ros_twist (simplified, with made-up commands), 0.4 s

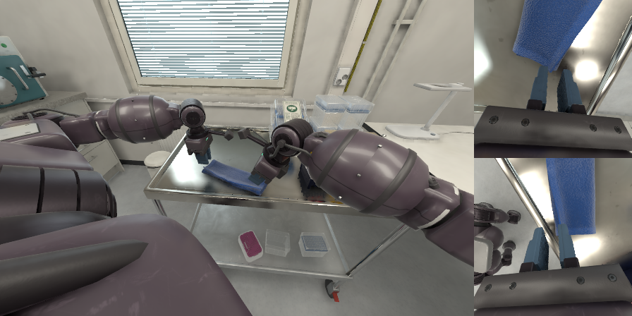R 503 297 943, -10 42 -90, 91 41 9, 17. L 438 498 923, 8 -1 -100, -79 -62 -6, 17. Camera 237 67 1267, 51 62 -60, 77 -64 0

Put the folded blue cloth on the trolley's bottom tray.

right_twist: {linear: {x: -0.001, y: -0.032, z: 0.012}, angular: {x: 0.00, y: 0.00, z: 0.00}}
right_gripper: {position: 0.022}
left_twist: {linear: {x: 0.016, y: 0.007, z: -0.001}, angular: {x: -0.16, y: 0.02, z: 0.68}}
left_gripper: {position: 0.024}
